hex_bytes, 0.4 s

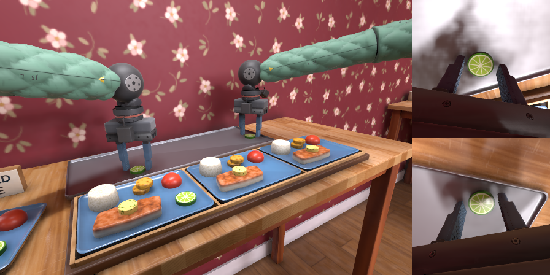R 151 233 764, 0 100 0, 82 0 -57, 50. L -191 233 517, 0 100 0, 100 0 -6, 50. Camera 1115, -1 31 95, 100 5 0

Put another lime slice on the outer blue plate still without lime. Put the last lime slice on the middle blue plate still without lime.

7FA80382C8008007FFAC67F87F782F8017F77E5AC5
